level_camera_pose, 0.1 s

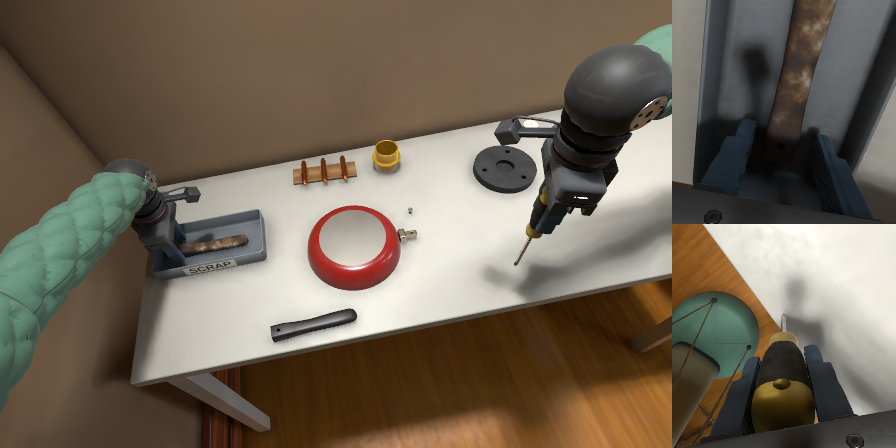R 259 474 337, 0 100 0, 20 0 98, 33. L -410 678 450, 0 100 1, 17 1 -99, 45. Base. Camera 716, -8 81 58, 100 10 0
R565618334500600500520500598033 L398669362500600501517501401045 B500500500

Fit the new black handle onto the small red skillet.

R565618334500600500520500598000 L400661360500600500517500401045
